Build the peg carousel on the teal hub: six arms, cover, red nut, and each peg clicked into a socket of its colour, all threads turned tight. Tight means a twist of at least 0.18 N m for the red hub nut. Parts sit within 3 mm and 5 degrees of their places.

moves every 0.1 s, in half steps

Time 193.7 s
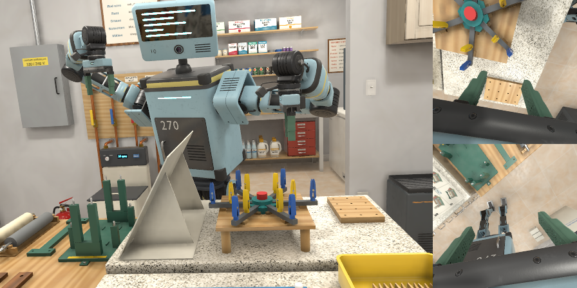C510 R389506590501600501413500549110e345477648 L554547507501600499509501600060e596525562

hold
L500500500
hold
hold
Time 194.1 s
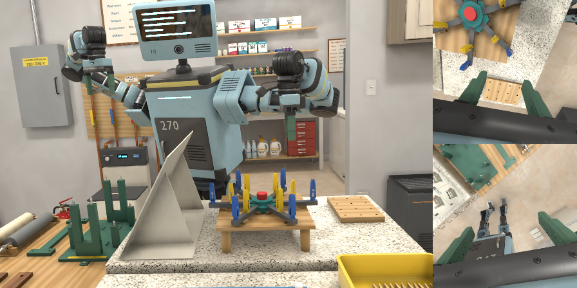C510 R389506590500600501413500549110e345477648 L554546507501600500509500600060e596525562

hold
hold
hold
hold
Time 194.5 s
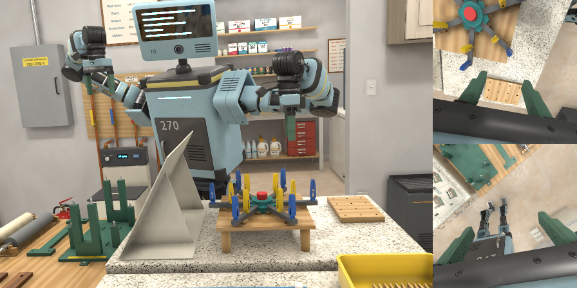C510 R389506590500600501413500549110e345477648 L554547507500600500509500600060e596525562

done
